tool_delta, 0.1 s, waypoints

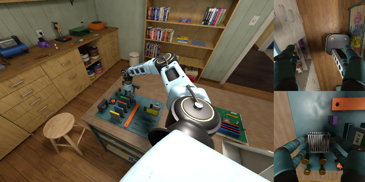R -59 606 579, 0 100 0, -42 0 -91, 68, tips 19 -42 131, 19 42 131, -19 43 131, -19 -42 131. L -408 429 -232, 0 100 0, 58 0 82, 112, tips 19 66 131, 19 -66 131, -19 -66 131, -19 66 131. Base. Head -55 44. Camera 660, 0 70 72, 100 0 0

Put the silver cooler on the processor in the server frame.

R499500515500500500501t500500500i500501499m500500500r500499499 L500500500500500500500 B500500500 E502500
